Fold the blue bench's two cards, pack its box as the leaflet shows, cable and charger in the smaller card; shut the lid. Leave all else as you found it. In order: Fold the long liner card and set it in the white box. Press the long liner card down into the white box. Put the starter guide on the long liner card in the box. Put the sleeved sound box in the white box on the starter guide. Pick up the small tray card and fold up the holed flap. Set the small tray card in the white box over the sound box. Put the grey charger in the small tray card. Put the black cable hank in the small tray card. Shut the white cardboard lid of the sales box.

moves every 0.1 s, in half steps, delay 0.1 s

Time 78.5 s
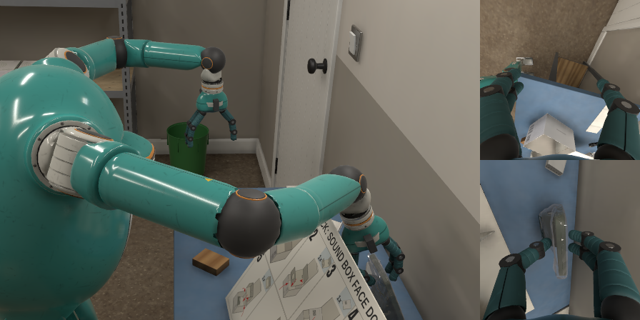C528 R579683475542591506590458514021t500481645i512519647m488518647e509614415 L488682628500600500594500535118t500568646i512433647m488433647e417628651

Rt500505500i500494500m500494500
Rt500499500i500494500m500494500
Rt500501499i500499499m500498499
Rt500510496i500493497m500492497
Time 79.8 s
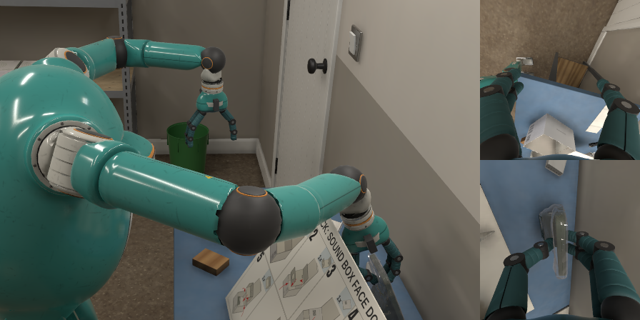C528 R579683475542591506590458514011t500485645i512513646m488513647e509611416 L488682628500600500594500535118t500568646i512433647m488433647e417628651

R498500502e503464510
Re503462512
Re503464514
Re503464516
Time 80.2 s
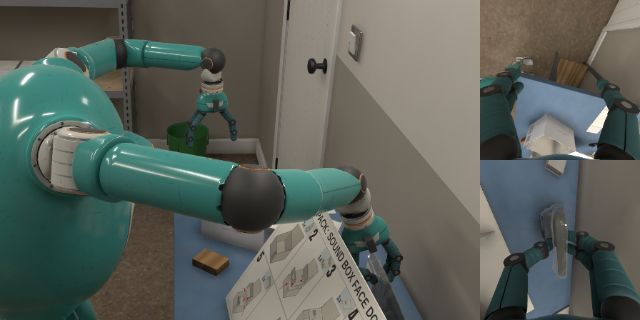C528 R579683475542591506590458514011t500485645i512513646m488513647e510604418 L488682628500600500594500535118t500568646i512433647m488433647e417628651

Re503464518
R498502500e503466518
Re503466520
Re503466522
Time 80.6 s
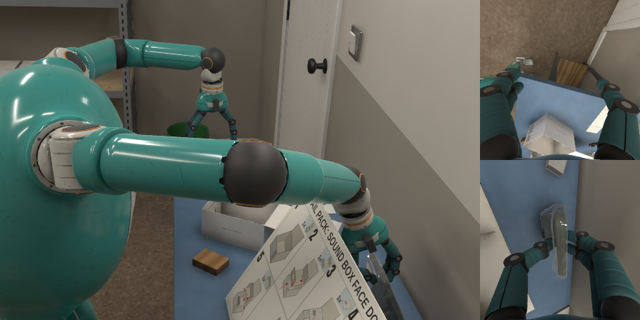C528 R579683475542590506589457514011t500485645i512513646m488513647e510596422 L488682628500600500594500535118t500568646i512433647m488433647e417628651

Re503466526
Re503468526
R500502500
hold
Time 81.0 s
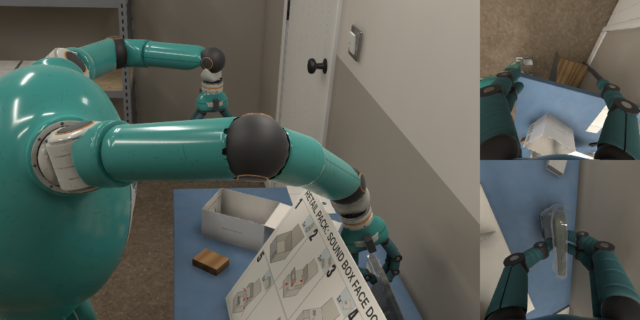C528 R579683475542590506589457514011t500485645i512513646m488513647e511590427 L488682628500600500594500535118t500568646i512433647m488433647e417628652

R500502500500500502500
hold
hold
R500490500
